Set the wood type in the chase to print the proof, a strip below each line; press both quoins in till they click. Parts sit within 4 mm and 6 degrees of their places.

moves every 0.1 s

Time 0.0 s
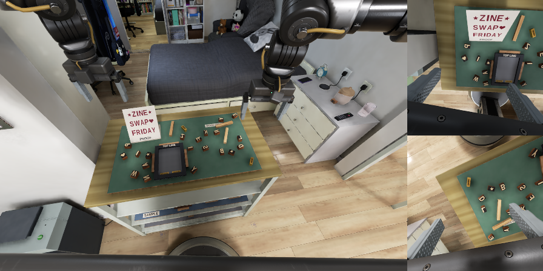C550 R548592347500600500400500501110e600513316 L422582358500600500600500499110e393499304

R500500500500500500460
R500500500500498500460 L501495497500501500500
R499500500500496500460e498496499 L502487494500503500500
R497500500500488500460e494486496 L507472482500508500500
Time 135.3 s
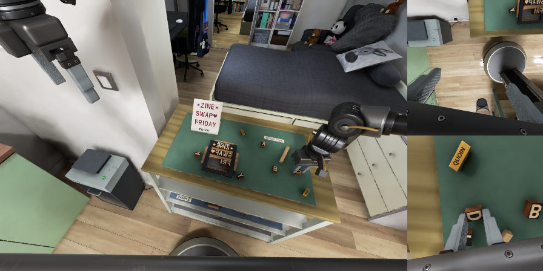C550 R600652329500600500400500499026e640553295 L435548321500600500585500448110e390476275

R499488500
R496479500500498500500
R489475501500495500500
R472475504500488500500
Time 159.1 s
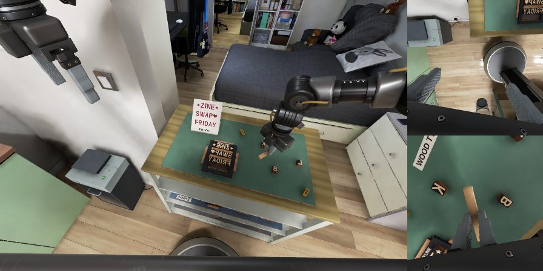C550 R569641345500600500553500415012e612543318 L435548321500600500585500448110e390477275

R428500482500533500500e449507524
R428499482500533500500
R429500483500532501500
R430504483500531501500e439508515
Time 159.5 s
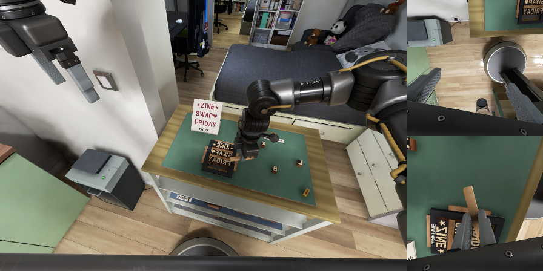C550 R537640337500600500506500400012e591546327 L435548321500600500585500448110e390476275

R439507485500527501500e443501511
R452510488500522500500e452504507
R470511492500514500500e470508504
R485509496500508500500
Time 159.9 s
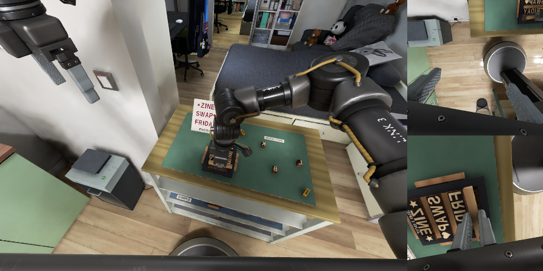C550 R517644332500600500476500403012e572548330 L435548321500600500585500448110e391476275

R495504499
hold
hold
R500500500
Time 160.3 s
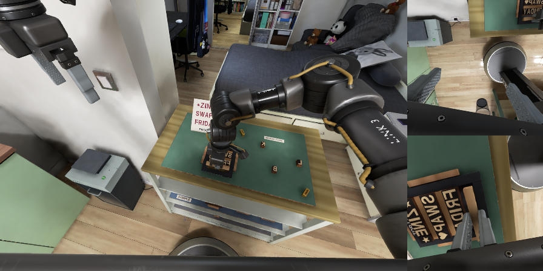C550 R516645332500600500473500404012e570550330 L435548321500600500585500448110e390476275

hold
R501504501500500502500
R501510502501500504500
R501512502501500505500
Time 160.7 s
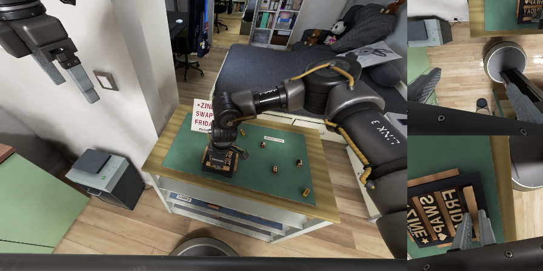C550 R516647332498600500473500404012e572551330 L435548321500600500585500448110e390476275

R500508501502500505500
R500504500501500505500
R501502499
R501502499500500501500
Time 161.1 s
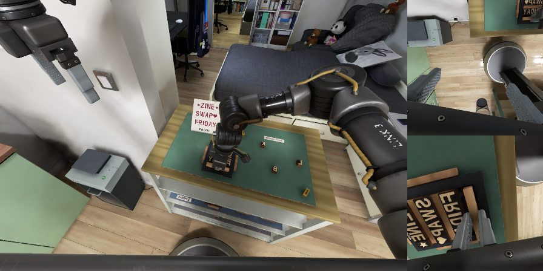C550 R516649332492600502473499404012e577554329 L435548321500600500585500448110e390476275

R502502499
R502503500500500499500
R501503500499500497500
R500504500499500495500
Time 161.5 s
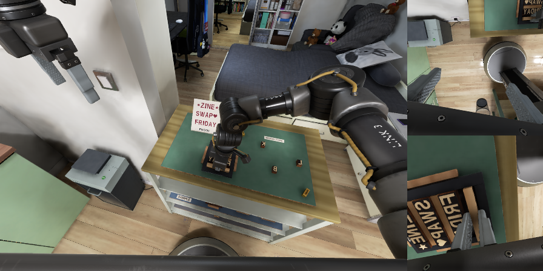C550 R516650332493600501473499404012e576555330 L435548321500600500585500448110e390476275

R499503500499500494500
R499502500499500495500
R499501500
R500501500
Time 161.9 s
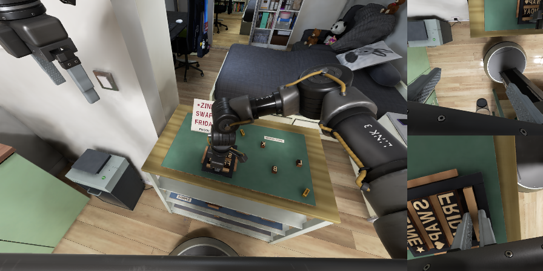C550 R516651332499600500474500404012e570555330 L435548321500600500585500448110e390476275

hold
hold
hold
hold
R500500500500500500510
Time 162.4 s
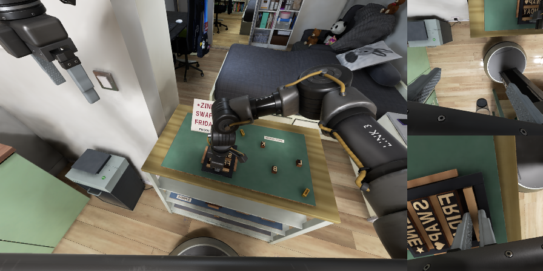C550 R516652332499600500474500404012e570555330 L435548321500600500585500448110e390476275

R500500500500500500505
hold
hold
R500499500
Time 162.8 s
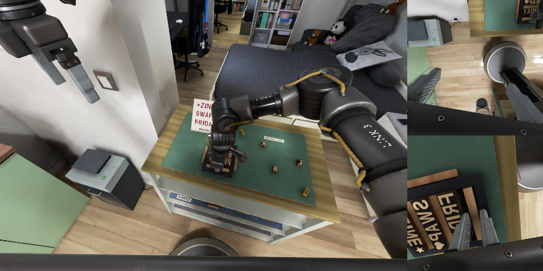C550 R516652332499600500474500404017e570555330 L435548321500600500585500448110e390476275

R500495500
R499493497
R498494491
R496497486
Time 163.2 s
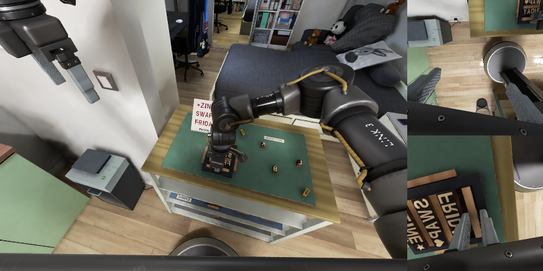C550 R516650331499600500473500404017e570554330 L435548321500600500585500448110e390476275

R495500483
R495503485
R497506491
R500506499
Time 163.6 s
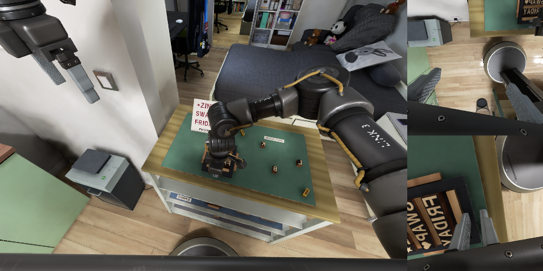C550 R514651326499600500473500404017e569555330 L435548321500600500585500448110e390476275

R502504506
R503501510
R503500511
R503500508
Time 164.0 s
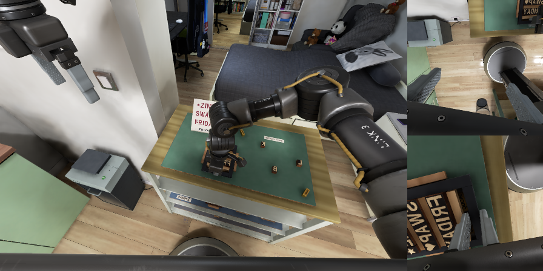C550 R515652329499600500474500404017e569556330 L435548321500600500585500448110e390476275

hold
hold
hold
hold
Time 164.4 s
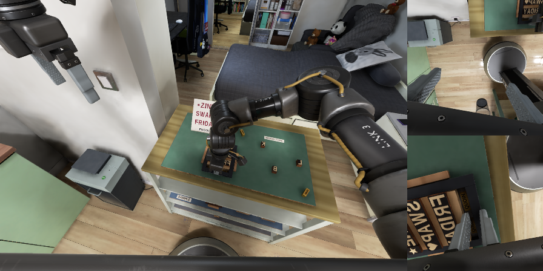C550 R515652329499600500474499404017e570556330 L435548321500600500585500448110e390476275

R500499500
R500497498
R500493498
R502489498500499500500e500488501
